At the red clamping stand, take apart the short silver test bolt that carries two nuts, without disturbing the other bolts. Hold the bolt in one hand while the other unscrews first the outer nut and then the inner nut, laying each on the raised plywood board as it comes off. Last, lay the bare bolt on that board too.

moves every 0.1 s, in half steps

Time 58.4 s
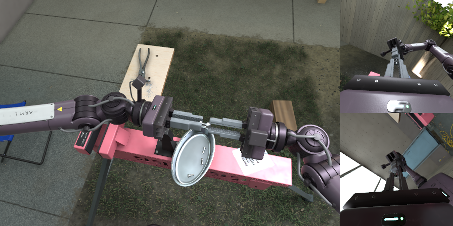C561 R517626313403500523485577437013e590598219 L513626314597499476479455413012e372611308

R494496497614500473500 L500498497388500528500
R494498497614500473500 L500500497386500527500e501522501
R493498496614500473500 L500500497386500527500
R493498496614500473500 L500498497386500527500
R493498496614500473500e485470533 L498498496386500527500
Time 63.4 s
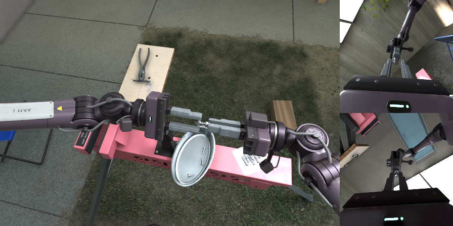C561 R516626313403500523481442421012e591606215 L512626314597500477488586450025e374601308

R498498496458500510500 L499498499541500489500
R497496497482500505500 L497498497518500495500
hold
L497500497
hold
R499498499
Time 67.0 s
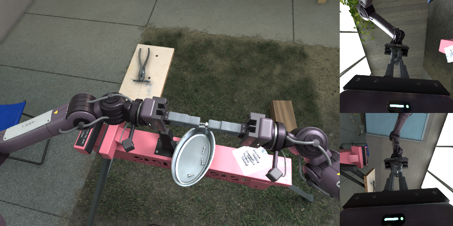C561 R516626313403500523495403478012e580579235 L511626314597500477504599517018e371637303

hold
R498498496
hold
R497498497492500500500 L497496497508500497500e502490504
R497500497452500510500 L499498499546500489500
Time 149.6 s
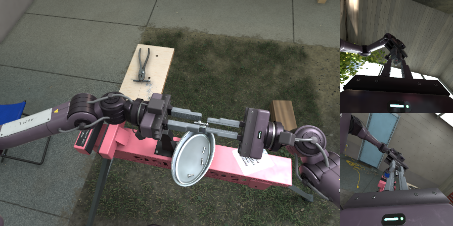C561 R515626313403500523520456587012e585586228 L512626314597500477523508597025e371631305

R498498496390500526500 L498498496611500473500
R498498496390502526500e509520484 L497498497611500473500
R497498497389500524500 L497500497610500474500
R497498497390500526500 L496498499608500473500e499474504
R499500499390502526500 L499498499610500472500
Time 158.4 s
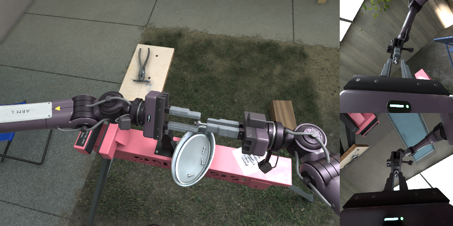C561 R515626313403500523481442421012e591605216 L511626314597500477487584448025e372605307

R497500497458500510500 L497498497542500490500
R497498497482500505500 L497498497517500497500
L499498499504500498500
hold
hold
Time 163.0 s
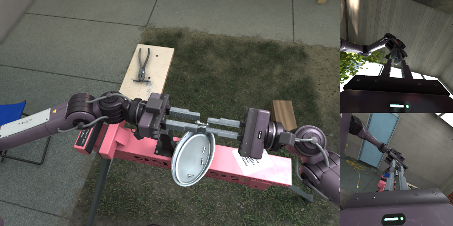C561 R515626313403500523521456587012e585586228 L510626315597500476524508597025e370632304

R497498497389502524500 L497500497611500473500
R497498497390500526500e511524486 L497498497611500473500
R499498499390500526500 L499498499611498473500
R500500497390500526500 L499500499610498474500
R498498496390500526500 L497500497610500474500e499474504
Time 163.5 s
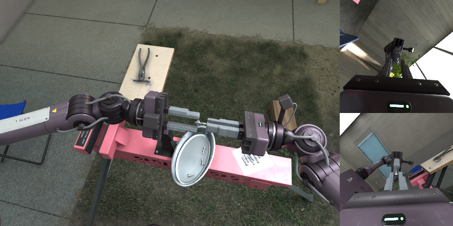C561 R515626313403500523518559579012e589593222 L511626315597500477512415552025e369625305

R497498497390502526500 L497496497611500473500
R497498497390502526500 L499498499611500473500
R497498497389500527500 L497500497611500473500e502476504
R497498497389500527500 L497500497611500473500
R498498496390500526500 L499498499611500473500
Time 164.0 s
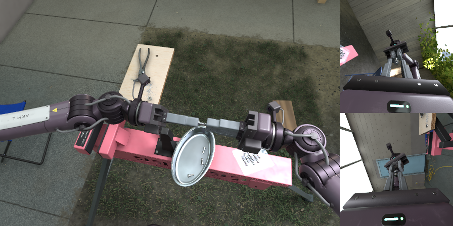C561 R515626313403500523496599486012e591601218 L511626315597500477488414451025e369618306

R498498496390500526500 L499498499608500473500
R497498497390500526500 L497498497608500473500e506474506
R497498497390500526500 L497498497611500473500
R497498497390500526500 L497498497611500473500
R497498497390500526500e499496504 L497500497611500473500
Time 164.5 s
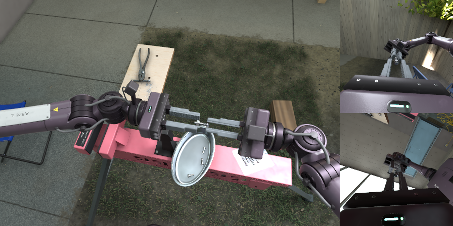C561 R515626313403500523478533408012e591605216 L511626314597500477477504403025e370612306

R497498497389500527500 L497498497611500473500
R497498497389500527500e499494507 L497498500611500473500
R498500496390498526500 L497500500610500474500
R497498497397498524500e499494510 L497498497604500475475e511474503
R499498499425500518500 L497498497575500482500
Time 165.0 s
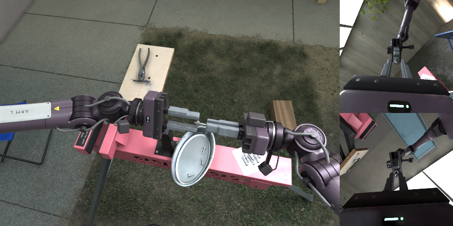C561 R515626313403500523482436425012e591604216 L510626315597500476489588454025e372605307

R499496499458500510500 L497498497541500489500
R498498496482500505500 L497498497518500495500
hold
hold
hold
hold
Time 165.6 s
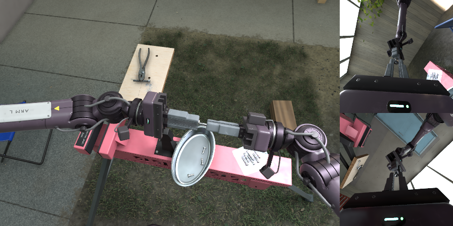C561 R515626313403500523485427434012e591605216 L511626314597500476491593465012e372604307

R497498497548500487500 L500500500451500511500
R497500497597500476500 L501500499404500522500
R494498497611500473500 L501498499389500527500e500524503
R493498496614500473500 L500498497388500526500
R494498494614500473500 L500498494388500526500
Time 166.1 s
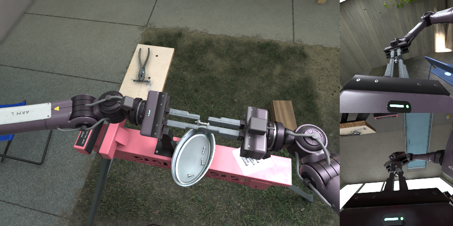C561 R516626313403500524476510403012e591602217 L511626315597500476477528407012e371609307

R493498496612498472500 L500498494388500526500e500526503
R494498497612498472500 L500498497388500526500
R494498497614500473500 L500498497389500527500
R494498497614500473500e491470527 L498498496389502527500
R493498496614500473500 L500498494388502526500e504522501
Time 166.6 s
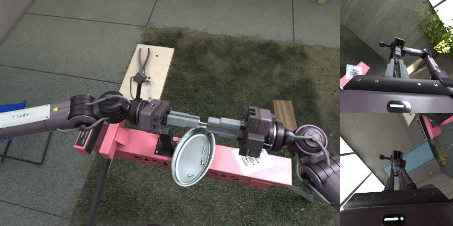C561 R516626313403500523492593465012e589595221 L511626315597500477484427434012e369616306

R494498497614500473500 L500498494386500527500
R494498497614500473500 L500498494386500527500
R494498497614500473500 L500498494388500526500
R494498497614500473500e485470533 L500498494388500526500e506524503
R494498497614500473500 L501498496388500526500
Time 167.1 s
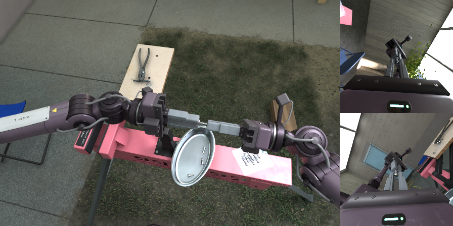C561 R516626313403500523516574565012e586587227 L511626315597500477508407535012e369622305

R494498497614500473500 L500498497388502526500
R494498497614498473500 L498498496388502526500e506522500
R494498497614498473500e480478536 L498498496388500526500
R494498497614500473500 L500498497388500526500
R494498497614500473500e493494516 L500498497388500526500
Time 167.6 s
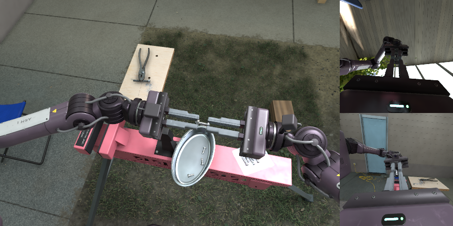C561 R515626313403500523522472593012e581580234 L510626315597500476523490597012e369629304

R496498496614500473500e499502507 L500498497389500527500
R496498496614500473500e499502507 L501498496389500527500
R494498497612500472500e500504506 L500498497388500526500
R494498497611500473500 L497498497388500526500
R494498497612500474500e496498513 L497498497386500527500e510524495
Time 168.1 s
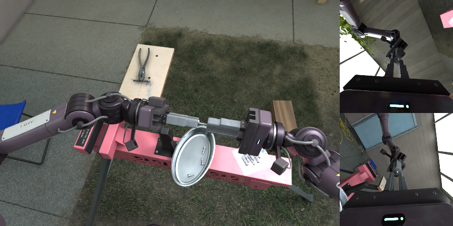C561 R515626313403500523505402518012e581580234 L510626315597500477512585552012e371636303

R494498497605500473500e500502508 L499498499396500525513
R497498497566500483500 L499500499437500514500
L500498497477500503500
hold
R497500497493500502500 L499498499508500497500
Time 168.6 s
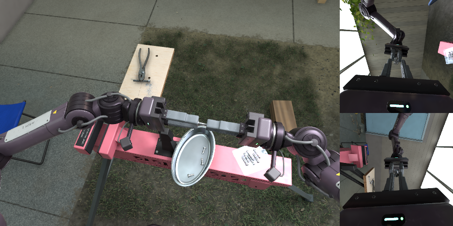C561 R515626313403500523495402479012e580579235 L510626315597500477504599515025e372639302

R497500497454500511500 L496500499548500487500
R497498497411500521500 L496498499590500478500
R497498497393500525500 L497498497607500475500e493470507
R498498496390500526500 L498498496610498474500
R500498497389500527500 L497500497611498473500
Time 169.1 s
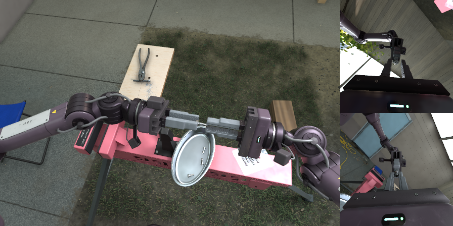C561 R515626313403500523514422561012e584584230 L510626314597500477520549585025e370634303

R499498499389500527500e514526485 L497498497611500473500
R497500497390500526500 L499498499611500473500
R497498497390500526500 L497500500611500473500e499472507
R497498497390500526500 L497500497610500474500
R497498497390500526500 L497498497610498474500
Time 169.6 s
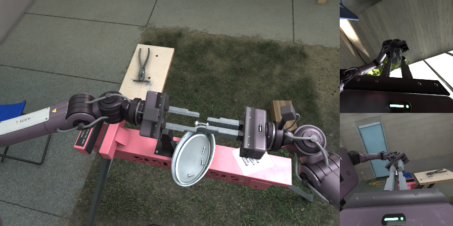C561 R515626313403500523522509597012e588592224 L510626315597500476521455587025e369627305

R497498497390502526500 L497498497611498473500
R498498496389500524500 L499498499611500473500e503476506
R498498496390500526500 L499498499610500474500
R499498499390500526500 L499498499610500474500
R499498499390500526500 L497500497611500473500e502476504
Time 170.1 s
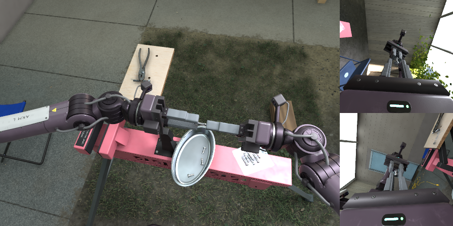C561 R515626313403500523506596528012e590599219 L510626315597500477498400491025e369621305

R499498499390500526500 L497498497611500473500
R497498497390500526500 L497498497611500473500
R498498496390500526500 L497498497610500472500e507476504
R498498496389500524500 L497500497610500472500
R497498497390500526500 L499498499611500473500
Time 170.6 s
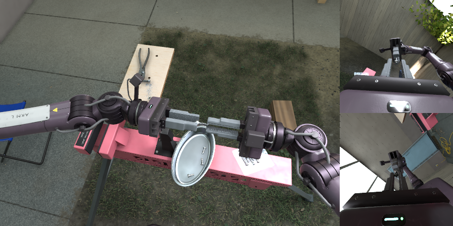C561 R515626313403500523484570430012e591604216 L510626315597500477478462410025e369615306

R497498497390500526500e500502506 L499498499611500473500
R497498497389500527500 L496498499610500474500
R497498497390500526500e499496507 L496498499610500474500e507474504
R497498497390500526500 L497498497611500473500
R497498497390500526500e499494507 L497500497611500473500
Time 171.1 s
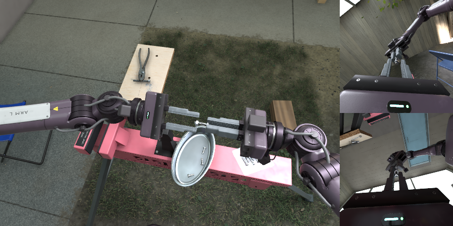C561 R515626313403500523478469407012e591605216 L510626315597500477482564426025e371608307

R498500496395500524500 L497500497604500475475
R497498497425500518500 L499498499575500482500
R497498497459500511500 L499498499541500489500
R497498497482500505500 L497498497518500495500
hold
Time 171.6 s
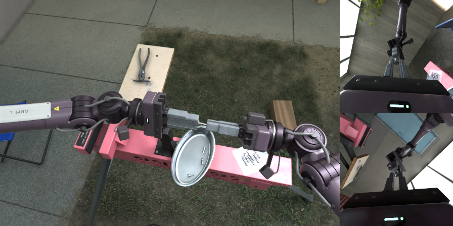C561 R515626313403500523484426434012e591605216 L510626315597500477492593465013e372605307

hold
hold
hold
R497498497549500489500 L500498497451500511500e503508503
R497498497597500476500 L503500497404500522500
R497498497611500473500 L503498497390500526500
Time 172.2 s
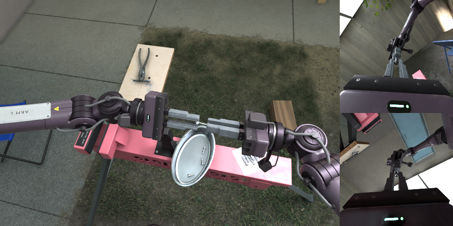C561 R516626313403500523478466409012e591604216 L511626315597500477483567427012e371607307

R494498497614500473500 L500498497388500526500e499526501
R494498497614500473500 L498498496386500527500
R494498497614500473500 L498498496388500526500
R494498497614500473500 L498498496386500524500e499528501
R494498497612500472500e493474521 L498496496385502526500
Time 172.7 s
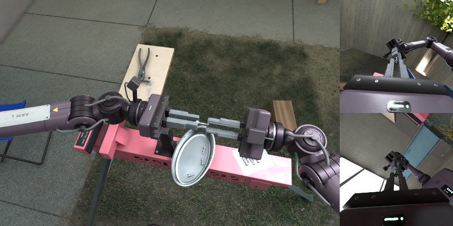C561 R515626313403500523483569429012e590599218 L510626315597500477479463410012e370614306

R496498496612500472500 L500496494386502527500
R497498497614500473500 L501496496388500526500
R496498499614500473500 L498498496388500526500
R494498497614500473500e488470530 L498498496388500526500e503522500
R494498497614500473500 L498498496388500526500
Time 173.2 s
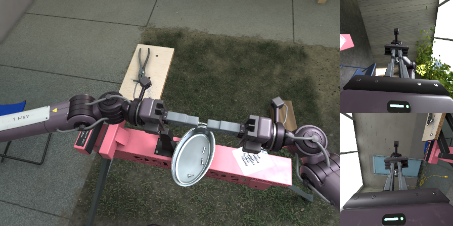C561 R516626313403500523507596528012e588591223 L510626315597500477498400492012e369620306

R496496499614500473500 L498496496388500526500
R496498499614500473500 L500498497386502527500
R496498499614500473500e483474536 L500498497386502527500e506522497
R494498497614500473500 L500498497388500526500
R494498497614500473500 L498498496388500526500
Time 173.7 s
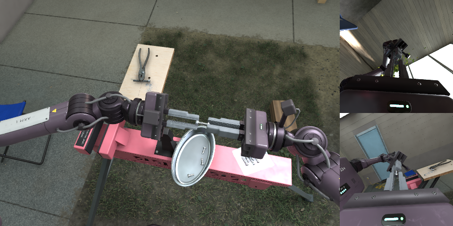C561 R516626313403500524523516596012e584584230 L510626315597500477520448583012e369627305

R494498497614498473500e482480533 L498498496388500526500e507524498
R494498497614498473500 L500498497389500527500
R494500497614500473500e492494517 L500500497388500528500
R494500497612500474500e499504504 L500500497386500527500
R496496496611500473500e499502507 L499498499388500526500
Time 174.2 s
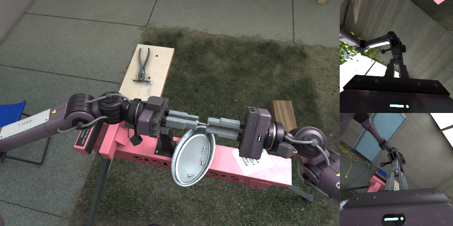C561 R515626313403500523514419557012e581580234 L510626314597500476520554582012e370634303

R496496496614500473500e500502503 L499496499388500526500
R496498499614500473500 L497498500389500527500
R496500499604500475500 L497500500396500525513e508520497
R496498499565500484500 L497498500434498514500
R496498496522500494500
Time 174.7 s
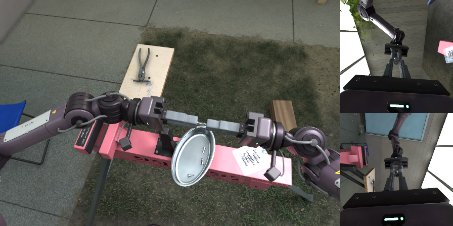C561 R515626313403500523495402480012e579578237 L510626315597500477504599516018e371639302

R498498496504500498500
R498498496493500502500 L498498496508500497500
R497498497452500513500 L497498497548500487500
R497498500410500522500 L496498499591500479500
R499498499392500524500 L496500499610500474500e492472506
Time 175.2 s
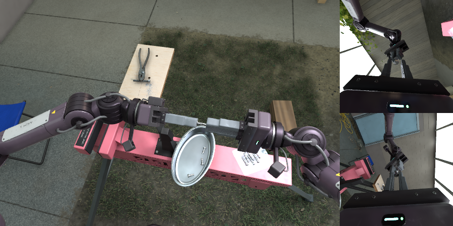C561 R515626313403500523506403524012e581580234 L510626315597500477514581557025e371638302

R498498496388500526500 L497498497611500473500
R498498496389500527500 L497498497611500473500
R499498499389500527500 L499498499612500474500e499474507
R497500497388500526500 L497500500614500473500
R497500497388500526500 L497500500612500472500
